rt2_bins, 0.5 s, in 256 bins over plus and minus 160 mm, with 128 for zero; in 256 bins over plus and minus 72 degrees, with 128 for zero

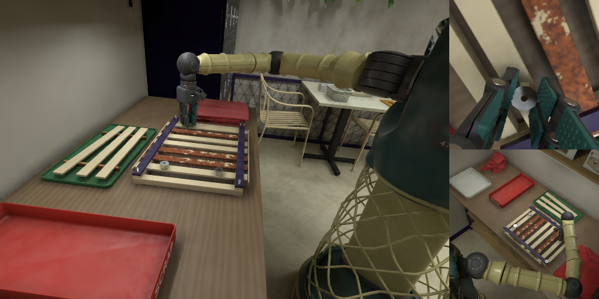R 416 -812 57, 0 -1 -100, 100 -3 0, 23. Base. Camera 971 -38 457, -62 -61 -49, -73 68 8

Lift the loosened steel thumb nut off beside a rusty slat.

0 128 128 127 128 128 124 214 128 128 128
